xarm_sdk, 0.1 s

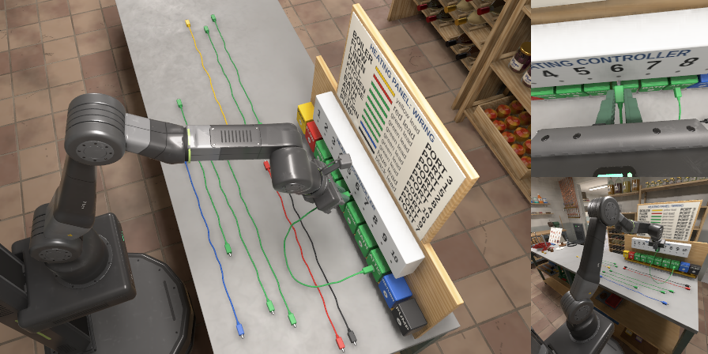R 728 -185 225, 61 -1 -79, -1 -100 0, 13. Base. Camera 377 -622 1178, 18 49 -85, 94 -35 0
arm.set_servo_cartesian([728.3, -185.3, 224.8, 179.8, -37.9, -0.7])
arm.set_gripper_position(99)
base.move(0.0, 0.0, 0.0)

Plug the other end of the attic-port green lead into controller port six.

arm.set_servo_cartesian([735.5, -185.3, 225.4, 179.7, -38.0, -0.7])
arm.set_gripper_position(0)
base.move(0.1, 0.0, 0.0)
